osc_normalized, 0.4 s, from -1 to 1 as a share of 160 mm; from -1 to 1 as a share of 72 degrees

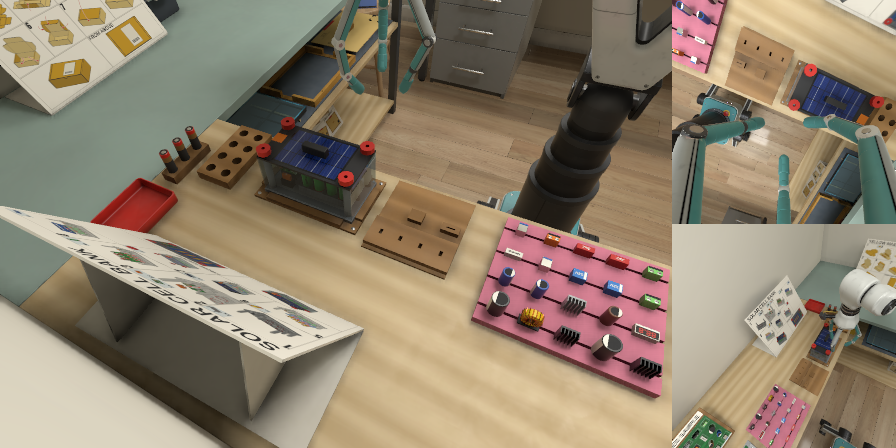R 362 -353 1048, -1 0 -100, -13 -99 0, 60, tips 0 -36 200, 32 18 200, -31 18 200. Base. Camera 872 -144 1409, -52 -32 -79, -45 89 -7

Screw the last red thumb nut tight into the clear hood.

done
